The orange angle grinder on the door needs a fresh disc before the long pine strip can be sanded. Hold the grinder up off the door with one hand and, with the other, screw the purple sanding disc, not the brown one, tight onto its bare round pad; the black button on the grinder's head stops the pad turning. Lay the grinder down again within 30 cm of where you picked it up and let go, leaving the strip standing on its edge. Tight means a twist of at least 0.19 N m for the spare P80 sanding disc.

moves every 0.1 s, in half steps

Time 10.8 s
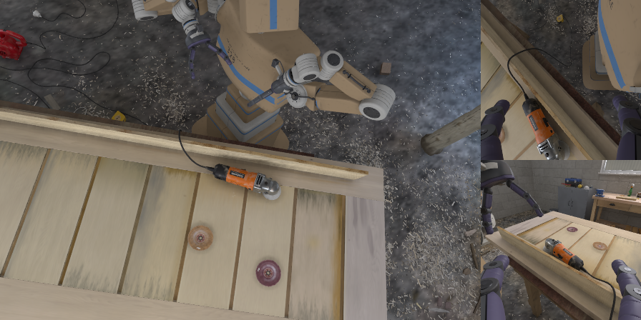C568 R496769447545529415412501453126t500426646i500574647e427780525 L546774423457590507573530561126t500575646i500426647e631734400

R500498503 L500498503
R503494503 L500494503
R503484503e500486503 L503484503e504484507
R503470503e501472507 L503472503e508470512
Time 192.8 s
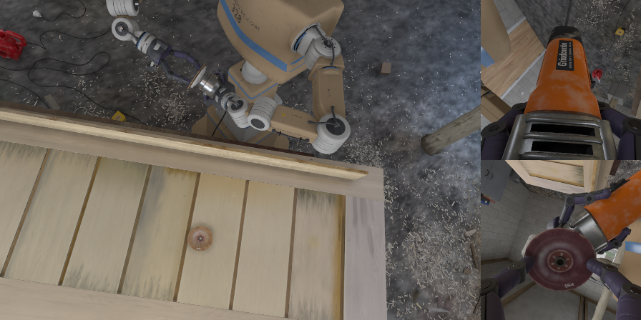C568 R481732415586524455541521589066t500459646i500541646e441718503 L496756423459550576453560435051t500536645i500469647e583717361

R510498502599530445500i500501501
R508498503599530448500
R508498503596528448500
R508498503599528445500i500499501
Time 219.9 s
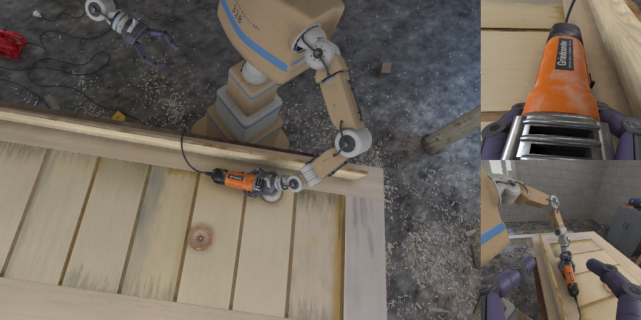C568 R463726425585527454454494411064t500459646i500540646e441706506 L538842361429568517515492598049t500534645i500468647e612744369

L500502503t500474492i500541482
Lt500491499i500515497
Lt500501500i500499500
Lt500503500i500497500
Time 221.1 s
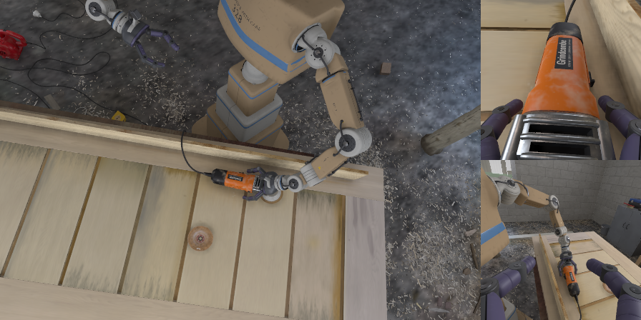C568 R463726425585527454454494411064t500459646i500540646e441706506 L538842361429569516515492599095t500556646i500444647e612744369

L523480501
L540460496
L547444495
L547434495
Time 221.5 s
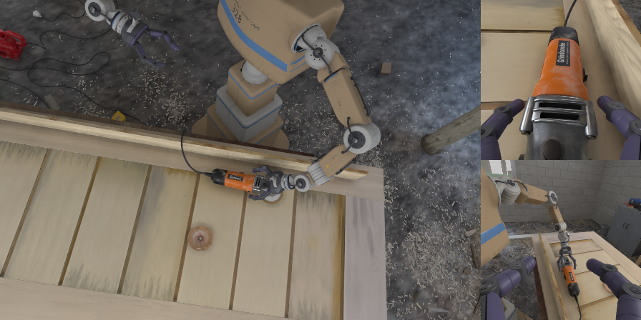C568 R463726425585527454454494411064t500459646i500540646e441706506 L545835359429569516515492599092t500555646i500446646e618737370

L540430496
L534428496
L530430494
L524442497
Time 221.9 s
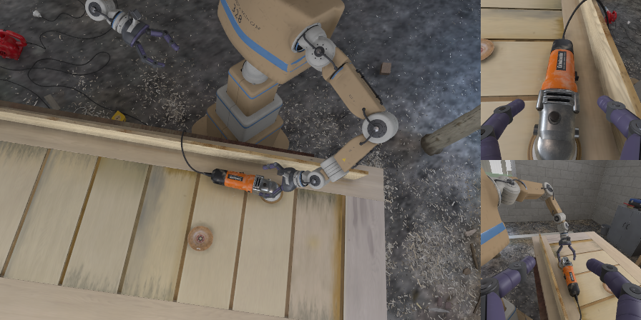C568 R463726425585527454454494411064t500459646i500540646e441706506 L552822358430569516515492599092t500555646i500446646e628726375

L517458498
L508476500
hold
hold
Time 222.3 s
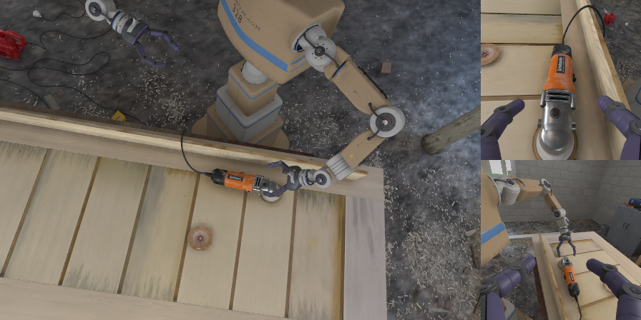C568 R463726425585527454454494411064t500459646i500540646e441706506 L555815357429569516515492599092t500555646i500446646e631723377

hold
hold
hold
hold
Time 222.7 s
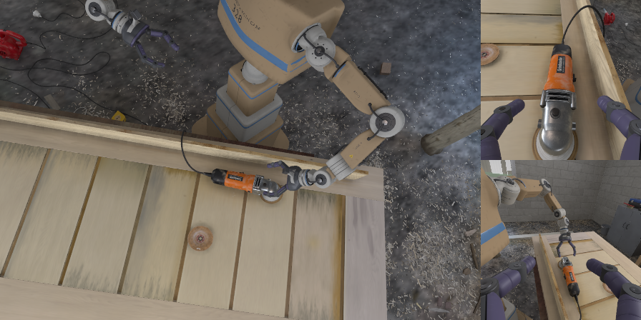C568 R463726425585527454454494411064t500459646i500540646e441706506 L555815357429569517515492599092t500555646i500446646e631723377

hold
hold
hold
hold
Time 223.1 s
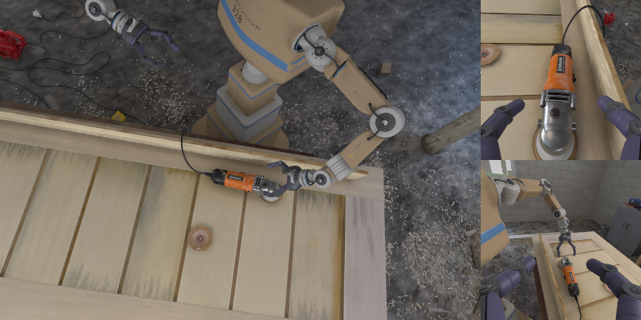C568 R463726425585527454454494411064t500459646i500540646e441706506 L555815357429569517515492599092t500555646i500446646e631723377

done
